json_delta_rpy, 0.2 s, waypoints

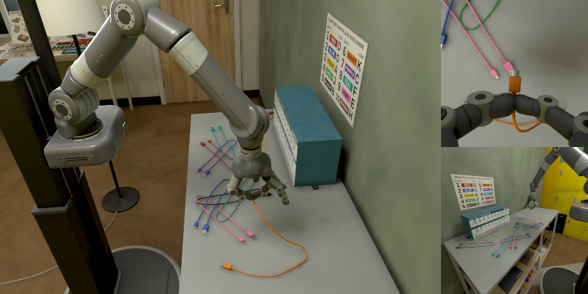R 600 -215 165, 3 5 -100, 99 10 4, 0, tips 0 -11 159, 30 103 174, 0 9 161, -30 95 176. Base. Camera 510 -1015 893, 0 83 -55, 100 -4 -5

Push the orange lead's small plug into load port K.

{"arm": {"position": {"x": 6.1, "y": 27.2, "z": 9.9}, "rotation": {"roll": -0.5, "pitch": 0.1, "yaw": -9.0}, "thumb": {"thumb_x": 0.0, "thumb_y": 15.8, "thumb_z": -11.0}, "index": {"index_x": 0.0, "index_y": 5.1, "index_z": -3.4}, "middle": {"middle_x": 0.0, "middle_y": -25.1, "middle_z": -19.1}, "ring": {"ring_x": 0.0, "ring_y": -0.3, "ring_z": 0.2}}}
